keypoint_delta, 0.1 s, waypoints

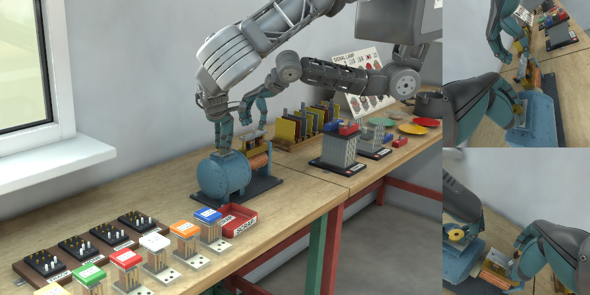R 106 502 1511, -4 100 -4, -73 0 69, 46, tips 15 16 124, 21 77 125, 4 77 125, -12 78 122. L 20 543 1408, 1 100 0, -20 0 -98, 21, tips 15 -28 124, 21 -62 124, 4 -66 125, -12 -61 122. Base. Camera 707, 1 36 93, 100 -2 0

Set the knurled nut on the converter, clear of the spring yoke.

R501507500497500504503500496t501500500i500500500m500500500r500500500 L500500500503499514497499486t500496499i501502500m500502499r500500500 B500500500
